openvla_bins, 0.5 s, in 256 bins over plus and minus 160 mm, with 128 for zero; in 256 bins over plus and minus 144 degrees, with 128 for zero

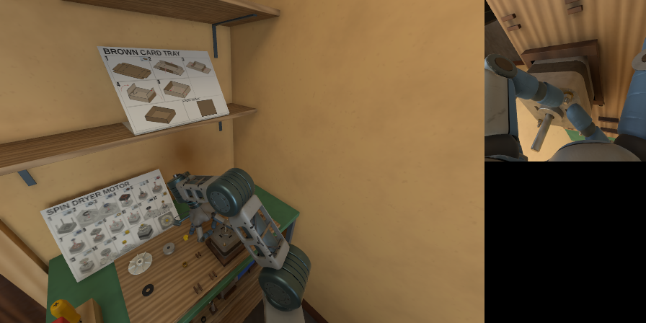R -119 305 729, 38 86 35, 29 -46 84, 12, tips 0 -15 127, 121 0 141, 0 16 128, -119 0 143. Base. Camera 729, 0 -87 -50

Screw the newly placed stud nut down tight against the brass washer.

125 126 134 128 79 100 20 128 128 128 129 128 127 128 128 128 127 128 127 128 128 128
